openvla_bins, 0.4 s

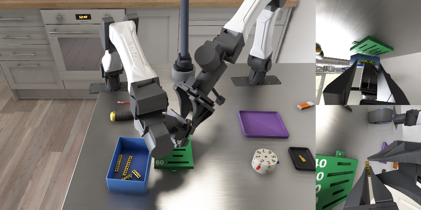R 78 60 769, 73 23 64, 43 -88 -18, 8. L 95 52 772, -57 82 5, 52 41 -75, 52. Camera 595, -1 -78 -62

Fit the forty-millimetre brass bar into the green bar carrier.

128 128 128 128 128 128 0 126 129 127 128 128 129 175
